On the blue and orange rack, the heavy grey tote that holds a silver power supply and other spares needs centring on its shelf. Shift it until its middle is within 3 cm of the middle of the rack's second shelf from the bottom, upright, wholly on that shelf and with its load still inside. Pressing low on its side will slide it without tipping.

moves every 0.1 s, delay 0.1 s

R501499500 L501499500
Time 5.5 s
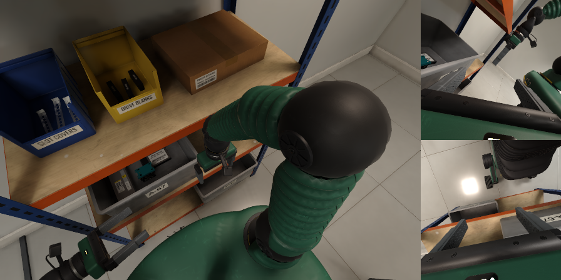C559 R506670320500600500415500447110e530541277 L447661278573513567565457438110e388578212 E468558

E510501
E535504
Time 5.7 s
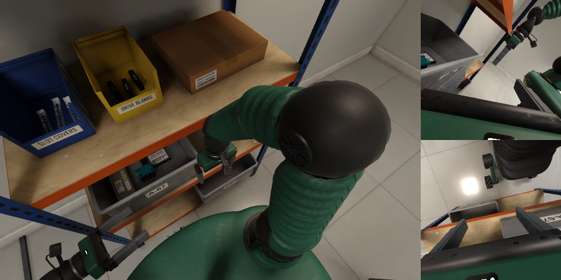C559 R506670320500600500415500447110e530541277 L448661278573513567565457438110e388578212 E468558

E568508
E598511
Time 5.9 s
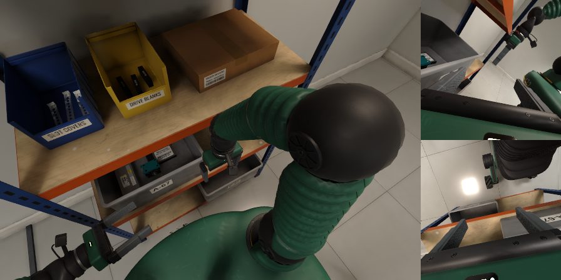C560 R517670318500600500409500459110e536541273 L454661285581513558557457430110e386577227 E475559

E616513
E616512
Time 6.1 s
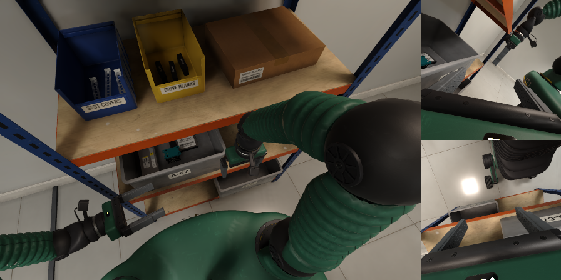C561 R532670314500600500403500476110e542541266 L464661293590513542543457421110e387577248 E485560

E598510
E565507
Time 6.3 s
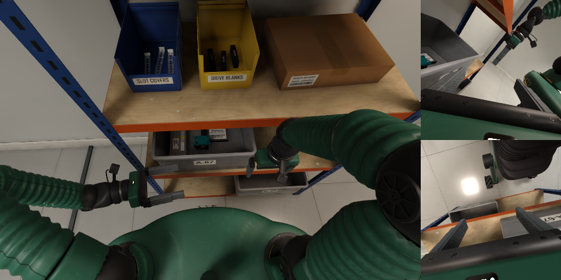C563 R556669301500600500400500507110e551540252 L485660301598513512517457411110e398577282 E503562

hold
hold
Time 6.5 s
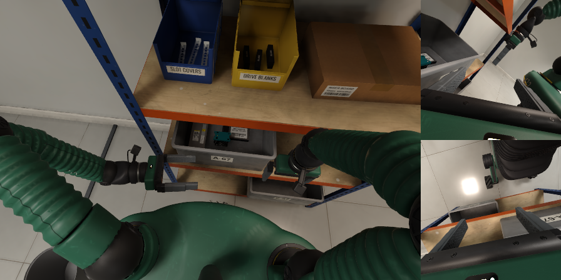C563 R562669296500600500401500516110e552540247 L491660303599513503509457410110e403576292 E508563

hold
hold
